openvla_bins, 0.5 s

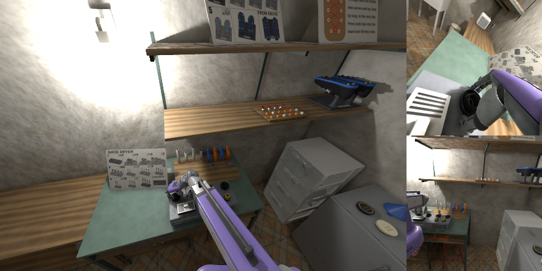R -177 385 853, 0 80 60, -99 -7 8, 62, tips 15 7 123, 24 83 123, 7 84 123, -8 31 77, -18 32 69. Base. Camera 922, 0 -80 -60

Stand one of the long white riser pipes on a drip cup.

128 120 123 128 128 128 186 128 129 128 128 129 128 128 129 128 128 128 128 128 128 129 128 128 128
